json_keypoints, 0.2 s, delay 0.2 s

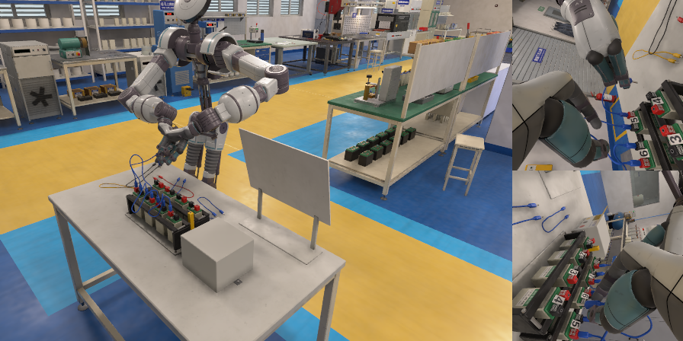R 642 417 238, 68 1 -73, 7 100 7, 0, tips 22 43 153, 25 70 155, 9 56 78. L 690 517 290, 65 -3 -76, -11 98 -13, 9, tips 22 -37 153, 24 -79 155, 9 -54 92. Base. Camera 1539 1654 920, -71 -55 -44, -62 78 3
{"right": {"points": [559.8, 415.5, 326.4, 640.9, 406.6, 237.8, 642.2, 426.5, 239.2], "thumb": [21.9, 43.0, 153.0], "index": [24.8, 70.2, 154.9], "middle": [8.9, 56.2, 78.3]}, "left": {"points": [611.8, 520.6, 381.1, 687.9, 531.6, 287.9, 691.3, 502.8, 291.8], "thumb": [22.0, -36.8, 152.9], "index": [23.6, -78.7, 154.6], "middle": [8.7, -54.2, 92.5]}, "base": [0.0, 0.0, 0.000]}

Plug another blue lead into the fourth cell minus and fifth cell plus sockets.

{"right": {"points": [587.5, 417.5, 292.0, 668.1, 409.2, 203.0, 669.4, 429.1, 204.5], "thumb": [24.0, 54.4, 149.8], "index": [26.5, 58.7, 151.1], "middle": [8.9, 56.2, 78.2]}, "left": {"points": [612.2, 522.9, 382.6, 688.1, 534.1, 289.3, 691.5, 505.5, 293.1], "thumb": [21.9, -37.2, 152.8], "index": [23.6, -78.9, 154.4], "middle": [8.7, -54.3, 92.6]}}
